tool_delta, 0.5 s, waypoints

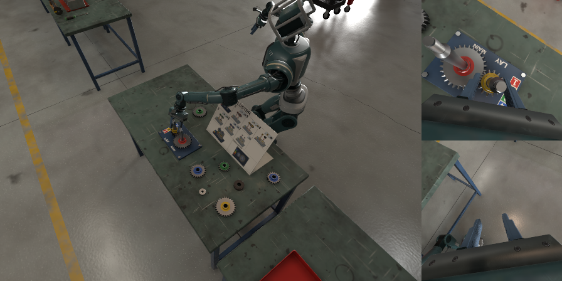R 315 973 1789, -49 87 9, 18 0 98, 45. L -228 1133 949, -28 87 -42, -83 0 56, 50. Base. Camera 1213, -1 80 60, 100 1 0

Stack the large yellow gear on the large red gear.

R500500500 L561495481488500522500 B500500500
